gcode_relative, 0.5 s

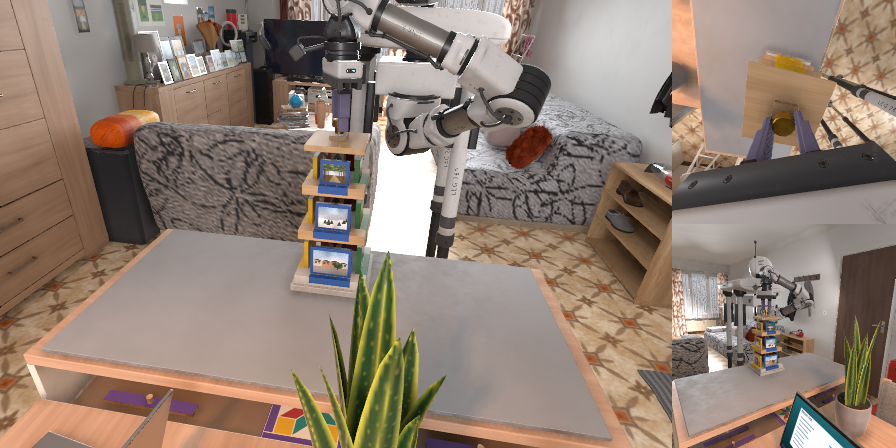R 508 -149 376, 0 1 -100, -90 -44 0, 28. Base. Camera 1321 -32 568, -88 -13 -46, -16 99 3

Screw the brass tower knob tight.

G91 G1 X0.6 Y-1.0 Z-0.1 A-0.4 B0.1 C-64.5 S0.0
